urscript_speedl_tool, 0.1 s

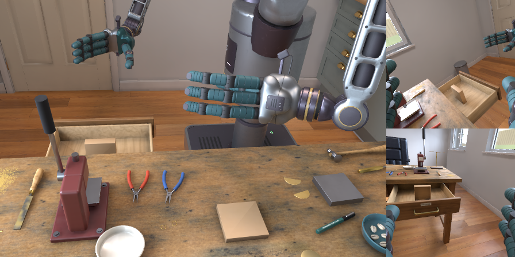R -351 600 1326, -21 7 -98, -98 -9 20, 202, tips 0 -119 232, 37 116 235, 0 116 235, -37 116 235. L 74 427 792, -92 8 38, 39 34 86, 202, tips 0 120 232, 37 -117 234, 0 -117 234, -37 -117 234. Camera 1425, 3 58 81, 100 -6 0

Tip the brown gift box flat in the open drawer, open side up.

speedl(in_tool([-0.086, -0.004, -0.001, 0.00, 0.00, 0.00]), a=5) # right
rq_move(0) # right
set_thumb([0.000, 0.000, 0.000]) # right
set_index([0.000, 0.000, 0.000]) # right
set_middle([0.000, 0.000, 0.000]) # right
set_ring([0.000, 0.000, 0.000]) # right
speedl(in_tool([0.000, 0.000, 0.000, 0.00, 0.00, 0.00]), a=5) # left
rq_move(0) # left
set_thumb([0.000, 0.000, 0.000]) # left
set_index([0.000, 0.000, 0.000]) # left
set_middle([0.000, 0.000, 0.000]) # left
set_ring([0.000, 0.000, 0.000]) # left
